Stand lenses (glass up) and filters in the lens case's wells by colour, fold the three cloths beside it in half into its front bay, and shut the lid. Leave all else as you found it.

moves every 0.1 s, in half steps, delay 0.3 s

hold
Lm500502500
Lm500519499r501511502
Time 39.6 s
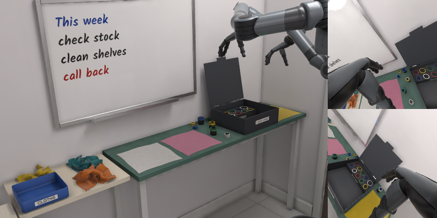C519 R667605748500600501417499555096t517487622i529606624m506607625r482607621e713602665 L590580688500600500583500445096t517513622i529394623m506393625r482393621e585538588

Lm500544486r504542495
Li500501500m500556464r505563468
Lm500543457r504553450
Lm500520468r501526455
hold
Lm500502493r500502492
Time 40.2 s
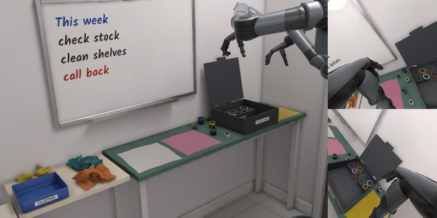C519 R667605748500600501417499555096t517487622i529606624m506607625r482607621e713602665 L590580688500600500583500445072t517513622i529395624m506454587r487459584e585538588

Li500501501m500500495r500500495
L502504494500502500500t500494502i499511502m500500496r500499496
L505510484500506502500t500489502i498517502
L509520470498510502500t500488501
L512528458498512504500t500488500i499510499
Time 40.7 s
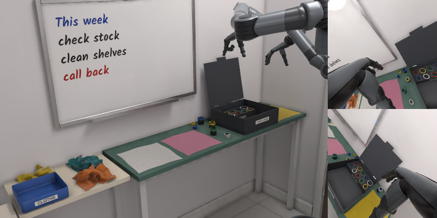C519 R667605748500600501417499555096t517487622i529606624m506607625r482607621e713602665 L590580688500600500583500444069t517512622i529397624m506456575r487460568e585538588

L516538449496516504500t500490499i499509499
L520544437496520506500t500488500i500503500
L523548431496522506500t500494500i500505500
L523550429496522506500t500495500
L523550431496524506500t500498500
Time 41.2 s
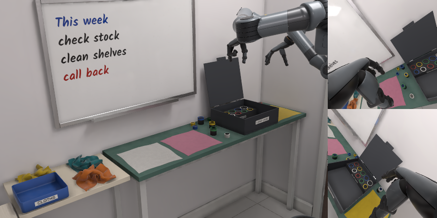C519 R667605748500600500417499555096t517487622i529606624m506607625r482607621e713602665 L594590674495600498573502432039t517492623i527417625m506456575r487460567e585539575

L523550431494524506500t500487499i499512498m500500498r500500498
L523550431494522506500t500501500i500501500m500501500r500501500
L523550431496522506500t500492500i499507500m500500499r500500499
L523550431496522506500t500504500i501494501m500500501r500500501
L523550429496522506500t500502500
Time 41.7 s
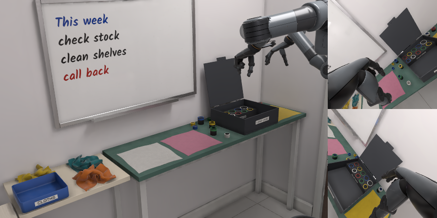C519 R667605748500600501417499555096t517487622i529606624m506607625r482607621e713602665 L599602657489599495558503419026t517483623i526426624m506456574r487460566e589538556

L523550431496524506500
L523550431496524506500
L523550431494522506500
L523550431494522506500
L520546437496520506500
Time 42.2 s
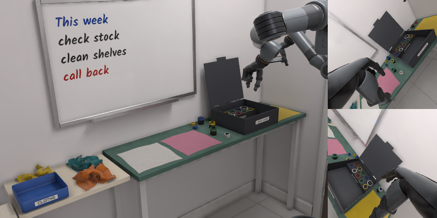C519 R667605748500600501417499555096t517487622i529606624m506607625r482607621e713602665 L606617636481598495537502407033t517487623i527420625m506456575r487460566e596533540

L516538445498518504500
L514530456498514504500
L509522470498510502500e523504473
L507514482498506502500e521512477
Le511506486
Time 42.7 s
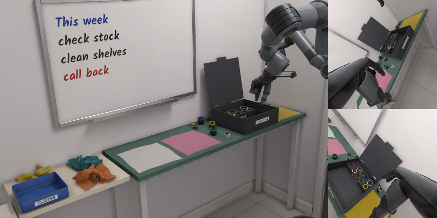C519 R667605748500600501417499555096t517487622i529606624m506607625r482607621e713602665 L610627622475597495522501402033t517487623i527420625m506456575r487460566e603529531

hold
hold
hold
B504500496
B515500485
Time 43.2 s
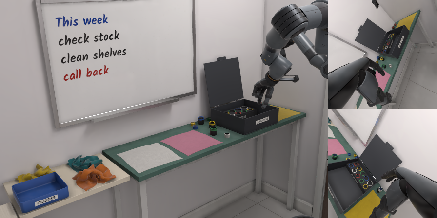C519 R667605748500600501417499555096t517487622i529606624m506607625r482607621e713601665 L611629619474597495519500402033t517487623i527420625m506456575r487460566e606531528

B530499470
R494504508 L492502508 B543498455
B552497446
R494506512 L492504512 B558497442
B560497441
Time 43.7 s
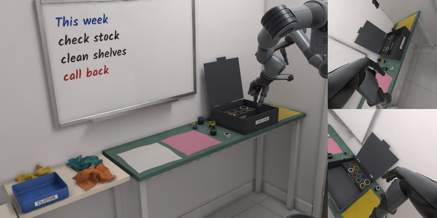C519 R670604756499600501421499562096t517487622i529606624m506607625r482607621e707601671 L603628632474596498511501401033t517487623i527420625m506456575r487460566e590531543

L506498500 B557497444
B550497450
B540498461
B527499475
R502498494 L502498492 B512500491
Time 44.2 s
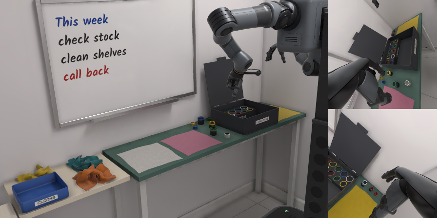C519 R677605782500600500436500577096t517487622i529606623m506607625r482607621e696601688 L585629675474597502490500401033t517487623i527420625m506456575r487460566e554531588

R502496490
hold
hold
hold
hold
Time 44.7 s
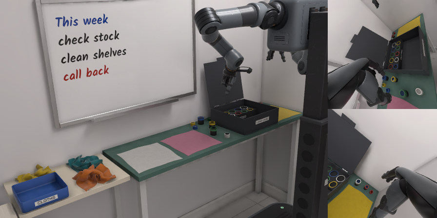C519 R679604786500600501440499580096t517487622i529606623m506607625r482607621e694601693 L583628683474597504486500401033t517487623i527420625m506456575r487460567e548531599

hold
hold
hold
hold
hold
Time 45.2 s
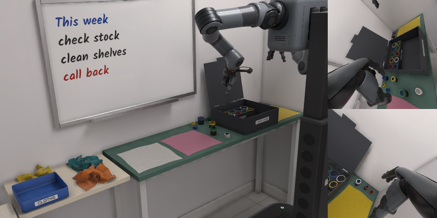C519 R679605787500600500440500580096t517487622i529606623m506607625r482607621e694601693 L583629685474597504485500401033t517487623i527420625m506456575r487460567e548531599

L500502502500498498500
L504502500498494494500
L512502494496490488500
L520502491495484480500
L526504489493476472500
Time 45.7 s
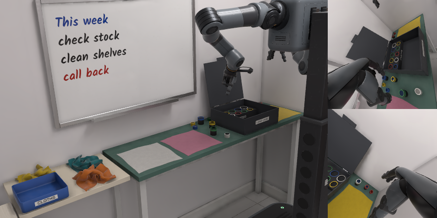C519 R679605787500600501440499580096t517487622i529606623m506607625r482607621e694601693 L583629684476597503487500401033t517487623i527420625m506456575r487460567e548531599

L532502489491468464500
L538500491490462458500e502508492
L544496494488456454500e504514490
L550490494486450447500e504512490
L550484498484444441500e506512490
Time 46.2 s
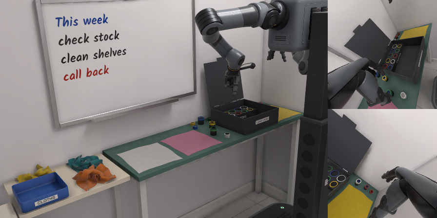C519 R679605787500600501440499580096t517487622i529606623m506607625r482607621e694601693 L593629681510599493515491402033t517487623i527420625m506456575r487460567e548532599

L550478504482438437500e506512488
L548470512478432433500e506512488
L541462522477428429500e509514486
L533454529473424427500e510516490
L525448537471420425500e510516488
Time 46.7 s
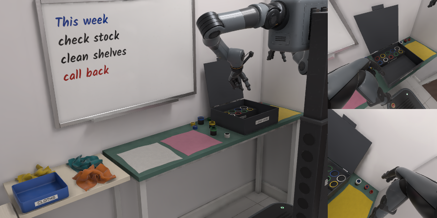C519 R679605786500600501440499580096t517487622i529606623m506607625r482607621e694601693 L609622683565576500552455427033t517487623i527420625m506456575r487460567e550536596

L512444544469416421500e511514486
L502442552467414415500e511516484
L488442558467410411500e513518482
L472442561467406407500e517520481
L456446562466402401500
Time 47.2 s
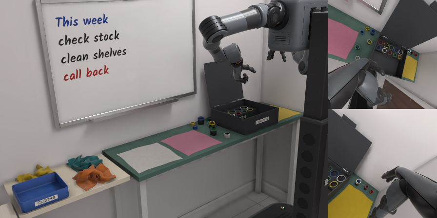C519 R679605786500600501440499580096t517487622i529606623m506607625r482607621e694601693 L613606696584522549532406487033t517487623i527420625m506456575r487460567e552540592

L442458560466398393500
L428476551466394389500
L419498535462390387500
L417524515462392387500
L426548493462396391500
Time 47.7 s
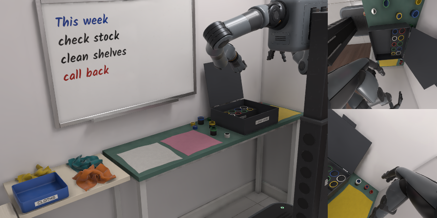C519 R679605786500600501440499580096t517487622i529606623m506607625r482607621e694601693 L598595712521495598446416507033t517487623i527420625m506456575r487460567e557546587

L439564476462400397500
L455574460461406405500
L474578449463414415500e531524479
L490576442465420423500e529520481
L502570440468428431500e527518483
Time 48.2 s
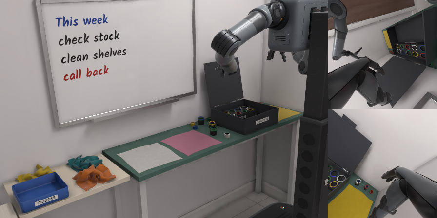C519 R679605786500600501440499580096t517487622i529606623m506607625r482607621e694601693 L576612707449556565419494442033t517487623i527420625m506456575r487460567e565554581

L512562442470438441500e524516487
L518552449472448451500e520512489
L522542455477456461500e516510493
L519532465481466469500e512508492
L515522475487476480500e508504496
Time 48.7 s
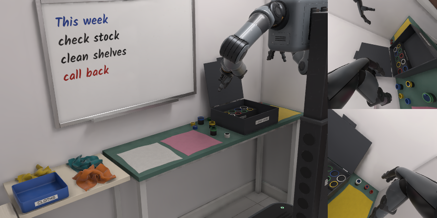C519 R679605786500600501440499580096t517487622i529606623m506607625r482607621e694601693 L579630690468593516468505405033t517487623i527420625m506456575r487460567e572558577

L509510484492486488500e504500498
L504504492496494496500
hold
hold
hold
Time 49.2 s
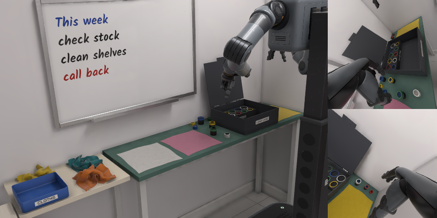C519 R679605786500600501440499580096t517487622i529606623m506607625r482607621e694601693 L582635684479598503485500401033t517487623i527420625m506456575r487460567e574559575

R500504500 L500506502
R500514500e500514500 L500516500e498514502
R500528500e500530502 L500526500e498526500
R500538500e500540502 L500536500e498538500
R500546500e500542496 L500546500e502546500
R500554500e500542494 L500554500e504550502
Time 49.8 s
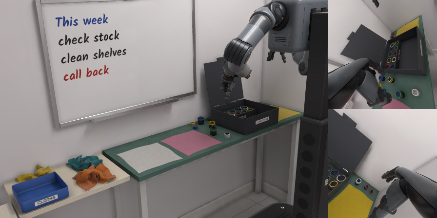C519 R679609786500600501440499580096t517487622i529606623m506607625r482607621e694604693 L582639684479598503484500401033t517487623i527420625m506456575r487460567e574563576

R500548500e500542496 L500548500e502546502
R500540500e500542500 L500540500e500542500
R500538500e500542500 L500540500e500540500
R500542500e500542500 L500542500e500542500
R500542500e500542500 L500542500e500542500
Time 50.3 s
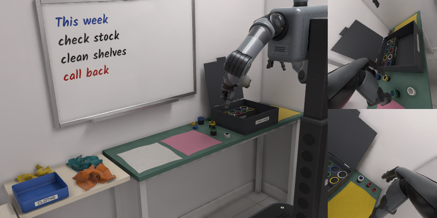C519 R679621786500600501440499580096t517487622i529606623m506607625r482607621e694616692 L582651684479598504484500401033t517487623i527420625m506456575r487460567e575575576

R500542500e500542500 L500542500e500542500
R500540500e500542500 L500540500e500540500
R500540500e500542500 L500540500e500540500
R500542500e500542500 L500540500e500540500
R500542500e500542500 L500542500e500542500
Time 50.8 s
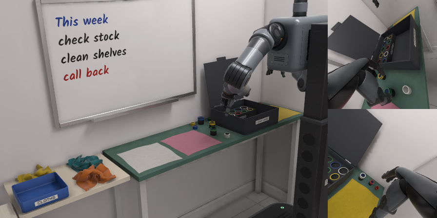C519 R679632786500600501440499580096t517487622i529606623m506607625r482607621e694627692 L582662684479598503484500401033t517487623i527420625m506456575r487460567e575586576

R500540500e500542500 L500540500e500542500
R500540500e500542500 L500540500e500540500
R500536500e500542504 L500536500e498538500
R500528500e500540508 L500528500e494532500
R500514500e500526506 L500514500e496518500
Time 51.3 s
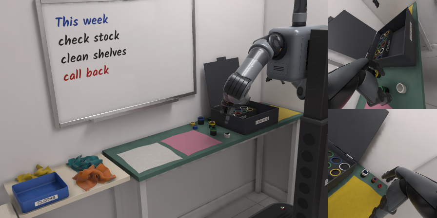C519 R679644786500600501440499580096t517487622i529606623m506607625r482607621e694638692 L582673684479598503484500401033t517487623i527420625m506456575r487460567e575597576

L500504500e500506500
Le502500500
hold
hold
hold
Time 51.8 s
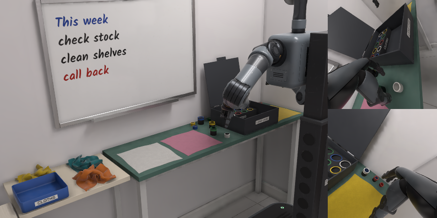C519 R679647786500600501440499580096t517487622i529606623m506607625r482607621e694644693 L582677684479598503484500401033t517487623i527420625m506456575r487460567e574602576

L500504500t500497500i500502500
L502508498t500492500i499507500m500500499r500500499
L502510498502500498500t500497500i500502500m500500501r500500501
L502512498t499500500m500500501r500500501
L500512498504500500500t500503500m500500501r500500501
L500512498
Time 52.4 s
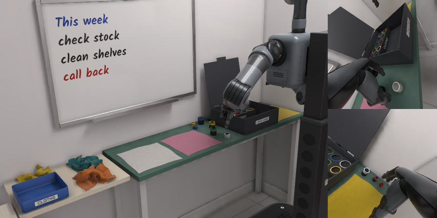C519 R679647786500600501440499580096t517487622i529606623m506607625r482607621e694644693 L582678684480598504484501401026t517482623i526425625m506456574r487460566e575602575

L500512498502500500500
L502510500
L500512500502498500500
L500512498
L500512498502500498500
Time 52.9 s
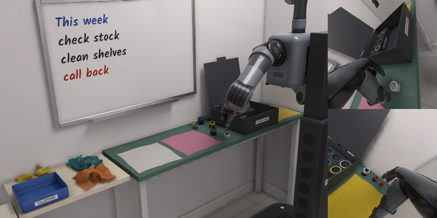C519 R679647786500600501440499580096t517487622i529606623m506607625r482607621e694644693 L582681684480598506484503401029t517485623i526422625m506456575r487460567e577604575

L502512498
L500512498502500500500
L500512498
L500510500502500500500
L502510500
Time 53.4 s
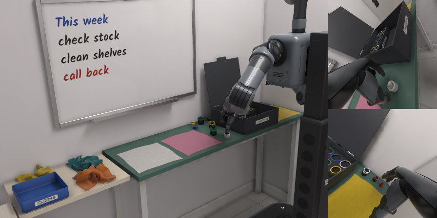C519 R679647786500600501440499580096t517487622i529606623m506607625r482607621e694644693 L582685683480598508485505401030t517485623i526422625m506456575r487460567e580606574

L500512500502500500500
L500512500
L500510500
L500512500
L500512500
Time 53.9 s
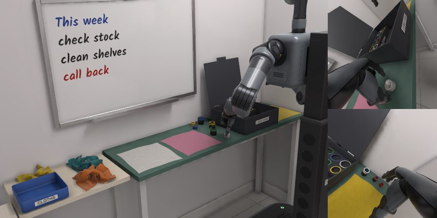C519 R679647786500600501440499580096t517487622i529606623m506607625r482607621e694644693 L582688683480598509485506401030t517485623i526422625m506456575r487460567e582608574

L500510500
L500510500
L500510500
L500506500
L500502500
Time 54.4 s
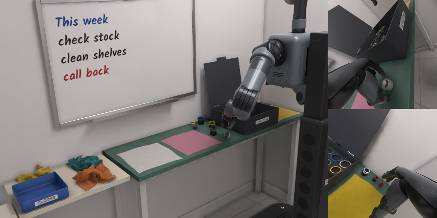C519 R679647786500600501440499580096t517487622i529606623m506607625r482607621e694644693 L582691683480598509485506401030t517485623i526422625m506456575r487460567e583610574

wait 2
Lt500496500i500503500
Lt500494500i500505500
hold
Lt500496500i500505500
Lt500496500i500505500
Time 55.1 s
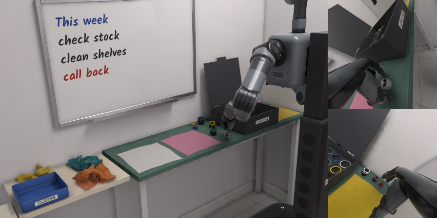C519 R679647786500600501440499580096t517487622i529606623m506607625r482607621e694644693 L582692683480598509485506401026t517482623i526425625m506456575r487460567e583610575

Li500505500
Lt500496500i500505500
Lt500496500i500505500
Lt500496500i500505500
Lt500499499i500503499
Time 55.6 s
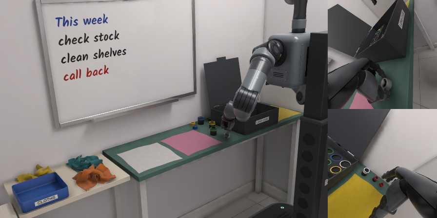C519 R679647786500600501440499580096t517487622i529606623m506607625r482607621e694644693 L582692683480598509485506401016t517477624i525432625m506456575r487460567e583610575

Lt500494499i499507498m500500498r500500498
Lt501490498i499510497m500500497r500500497
Lt501488498i499511497
Lt502487497i499512496m500500497r500500497
Lm500500497r500500497
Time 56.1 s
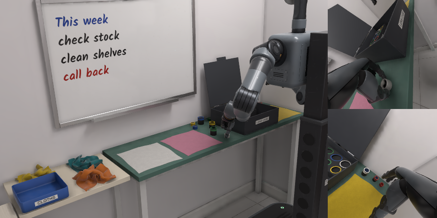C519 R679647786500600501440499580096t517487622i529606623m506607625r482607621e694644693 L582692683480598509485506401014t516476623i525435625m506456574r487460566e583610575

Lm500500497r500500497
Lm500500497r500500497
L500498500
L500486500i499512497m500500497r500500497
L502472502
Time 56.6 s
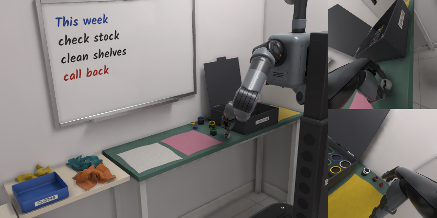C519 R679647786500600501440499580096t517487622i529606623m506607625r482607621e694644693 L582692683480598509485506401013t516475623i525435625m506456569r487460561e583610575

L502458504m500500497r500499498
L502444504
L504430504m500500497r500499499
L506426506
L506446508t503488497m500499498r500499499
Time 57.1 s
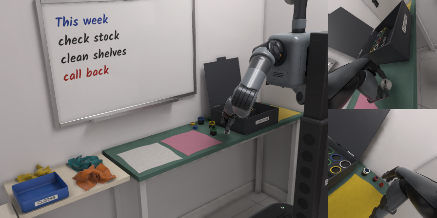C519 R679647786500600501440499580096t517487622i529606623m506607625r482607621e694644693 L583683684480598509485506401013t516475623i525435625m506456565r487459558e580605574

L504468508
L502480508
L502482508
L502482506
L515480517502502498500e461482523
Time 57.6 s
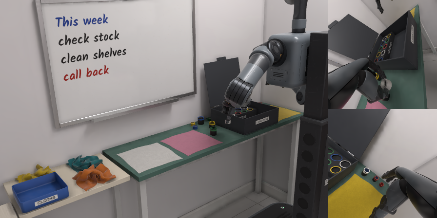C519 R679647786500600501440499580096t517487622i529606623m506607625r482607621e694644693 L584670686480598509485506401013t516474623i525435625m506455563r487458557e575600574

L527480525502506498500e406442563
L510484512500504500500e383390582
L490488500498498500500e405378577
L494492502498498498500e441418568
L504492508e458444561
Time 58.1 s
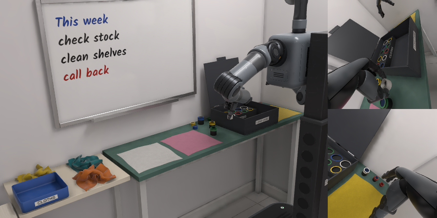C519 R679647786500600501440499580096t517487622i529606623m506607625r482607621e694644693 L587665690480597511483507402013t516474623i525435625m506455563r487458557e559588585

L500492506498500498500e468452555
Re500500502 L498490510498498500500e476460543
Re502500500 L502490512e483472539
L504492512e485476535
L504492512t504488498r500499499e487478536
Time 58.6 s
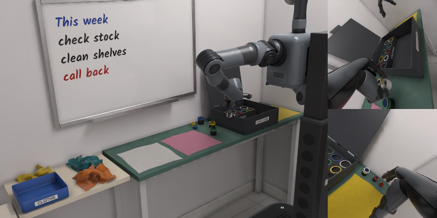C519 R679647786500600501440499580096t517487622i529606623m506607625r482607621e694644693 L586662691480598509485507401013t516474623i525435625m506455563r487458557e548571600

L505492514e487482534
L505492514e489484532
L505492516e489484532
L513492540
L522494569
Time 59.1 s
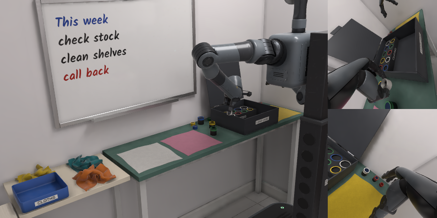C519 R679647786500600501440499580096t517487622i529606623m506607625r482607621e695644693 L587660695480598510485507401014t517475624i525435625m506455563r486457556e544566609

L525496583
L527498585e490518600
L527498583
L527500581500500500500
L527504581
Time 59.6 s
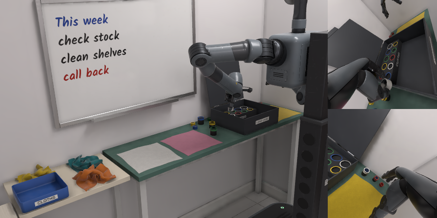C519 R679647787500600501440499580096t517487622i529606623m506607625r482607621e694644693 L593659715480598509485506401014t518475624i525435625m506455563r486457556e540570630

L525510581
L521528573e519526573
L516546559e522534561
L509556534e519540539
L502556512
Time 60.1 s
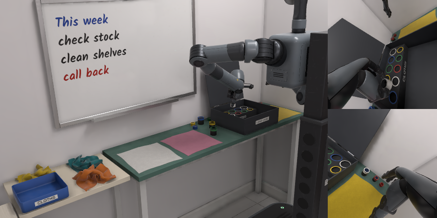C519 R679647786500600501440499580096t517487622i529606623m506607625r482607621e694644693 L599662734481598509485506401014t518475624i525435625m506455563r486457556e544575653

L498546502t501488497
L496532500
L498516500
L500506500
hold
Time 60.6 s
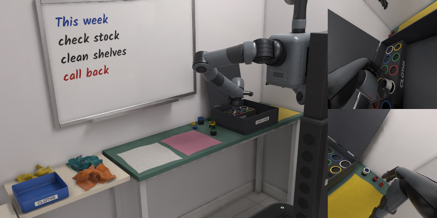C519 R679647786500600501440499580096t517487622i529606623m506607625r482607621e694644693 L599675739481598509485506401014t517475624i525435625m506455563r486457556e547584659

L500500498
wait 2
L498500500
L496500504
L492502506
L492502506
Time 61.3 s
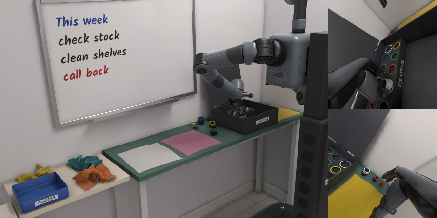C519 R679647786500600501440499580096t517487622i529606623m506607625r482607621e694644693 L599676739481598509485506401013t516475623i525435625m506455563r486457556e547585658

L494504502
L498504500
L500506500
L502506500
L500506500
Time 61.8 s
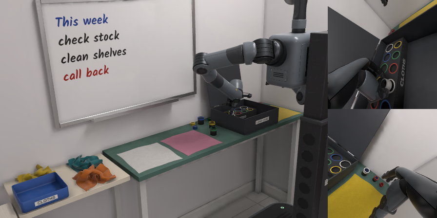C519 R679647786500600501440499580096t517487622i529606623m506607625r482607621e694644693 L598677740480598509485506401013t516475623i525435625m506455563r486457556e547585658

L500506500
L500506500
L500508500
L500500500
L500496500
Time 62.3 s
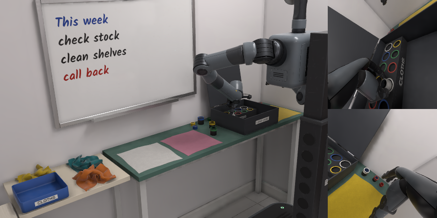C519 R679647786500600501440499580096t517487622i529606623m506607625r482607621e694644693 L598678740481598509485506401013t516475623i525435625m506455563r486457556e547586658

hold
Lt504488497
hold
hold
hold
